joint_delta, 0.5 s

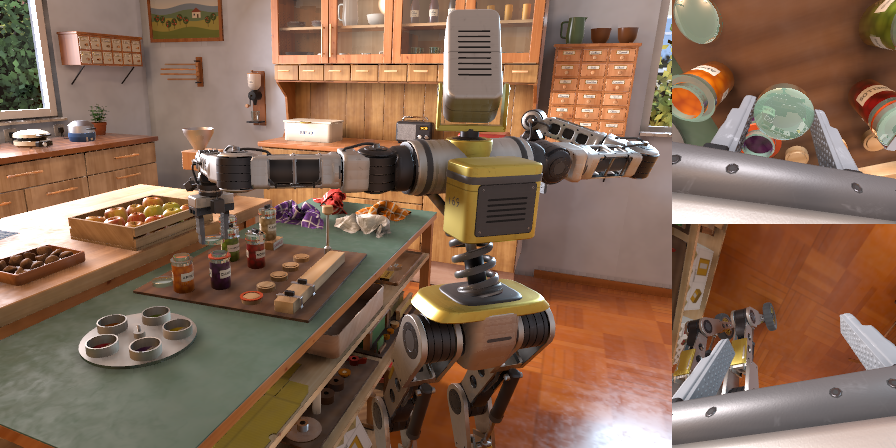R joints 9 87 11 128 -80 107 -140, 295 -360 227, 0 0 -100, 0 -100 0, 110. L joints 95 85 -99 80 91 -85 20, 381 563 128, 1 0 -100, 42 -91 0, 57. Torso joints 404. Base. Camera -998 619 555, 92 -27 -28, -28 -96 1

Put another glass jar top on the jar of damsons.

R503509497498507494499500 L533627531650482432525494 T497 B500500500
